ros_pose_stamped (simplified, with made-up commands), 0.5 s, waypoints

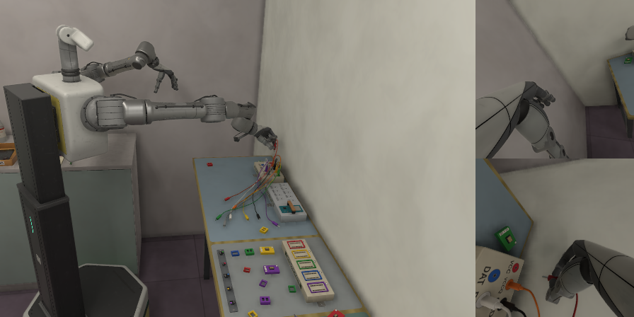R 900 -338 125, 29 -74 -61, 93 37 0, 0, tips 18 41 122, 19 61 124, 7 49 67, -11 47 60. L 637 225 335, 0 0 -100, -100 0 0, 104, tips 9 10 133, 25 -112 135, 7 -113 135, -11 -113 131. Base. Camera -524 -1474 901, 65 63 -42, 72 -70 5
right_pose: {position: {x: 0.9004, y: -0.3378, z: 0.1251}, orientation: {x: 0.505, y: 0.741, z: -0.248, w: 0.366}}
right_gripper: {position: 0.0000}
right_thumb: {thumb_x: 0.0181, thumb_y: 0.0406, thumb_z: 0.1219}
right_index: {index_x: 0.0189, index_y: 0.0608, index_z: 0.1235}
right_middle: {middle_x: 0.0072, middle_y: 0.0486, middle_z: 0.0671}
right_ring: {ring_x: -0.0114, ring_y: 0.0472, ring_z: 0.0604}
left_pose: {position: {x: 0.6372, y: 0.2247, z: 0.3346}, orientation: {x: 0.707, y: -0.707, z: -0.001, w: 0.000}}
left_gripper: {position: 0.1037}
left_thumb: {thumb_x: 0.0088, thumb_y: 0.0099, thumb_z: 0.1331}
left_index: {index_x: 0.0249, index_y: -0.1125, index_z: 0.1348}
left_middle: {middle_x: 0.0065, middle_y: -0.1126, middle_z: 0.1353}
left_ring: {ring_x: -0.0113, ring_y: -0.1132, ring_z: 0.1313}
base: {forward: 0.0000, left: 0.0000, turn_left: 0.000}

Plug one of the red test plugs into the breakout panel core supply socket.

right_pose: {position: {x: 0.9018, y: -0.3363, z: 0.1091}, orientation: {x: 0.506, y: 0.741, z: -0.243, w: 0.368}}
right_thumb: {thumb_x: 0.0230, thumb_y: 0.0505, thumb_z: 0.1179}
right_index: {index_x: 0.0199, index_y: 0.0518, index_z: 0.1196}
right_middle: {middle_x: 0.0072, middle_y: 0.0478, middle_z: 0.0678}
right_ring: {ring_x: -0.0114, ring_y: 0.0462, ring_z: 0.0603}
left_pose: {position: {x: 0.6358, y: 0.2236, z: 0.3345}, orientation: {x: 0.707, y: -0.707, z: -0.001, w: 0.000}}
base: {forward: 0.0002, left: 0.0007, turn_left: 0.001}
